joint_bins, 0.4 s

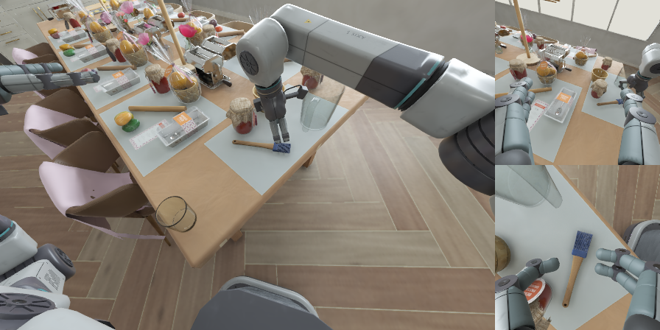R joints 112 2 -82 64 -105 104 42, 648 57 836, 13 -20 -97, -95 -32 -6, 47, tips 0 -33 129, 12 32 130, -12 31 131. L joints 20 47 62 128 -93 89 -90, 489 442 1075, 90 -27 -34, -24 -96 12, 126, tips 0 75 145, 12 -74 147, -12 -74 147. Torso joints 88. Camera 274 26 1210, 51 22 -83, 25 -96 -9

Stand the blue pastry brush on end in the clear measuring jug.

117 129 134 118 135 127 163 97 128 128 128 128 128 128 128 128 128 128 128 128 128 128 128 128 255 128 128 128 128 128 128 128 128 128 128
